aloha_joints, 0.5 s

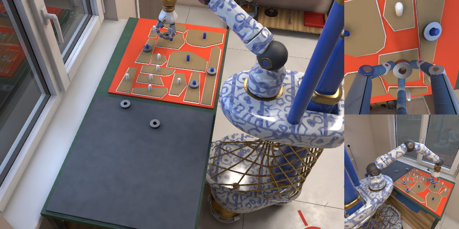R joints 24 58 -24 70 27 57 -13, 535 -345 77, 4 2 -100, 77 -64 1, 37, tips 0 -25 146, 24 14 146, -23 13 146. Torso joints 520. Base. Camera 233 1060 1233, 12 -61 -78, -98 -20 0
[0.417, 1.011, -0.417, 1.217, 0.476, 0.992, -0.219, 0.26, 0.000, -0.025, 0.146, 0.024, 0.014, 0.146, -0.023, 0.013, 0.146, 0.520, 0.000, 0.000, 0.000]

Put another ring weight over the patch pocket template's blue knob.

[0.491, 1.040, -0.414, 1.152, 0.469, 1.021, -0.268, 0.16, 0.000, -0.010, 0.140, 0.005, 0.004, 0.137, -0.001, 0.001, 0.135, 0.520, 0.000, 0.000, 0.000]
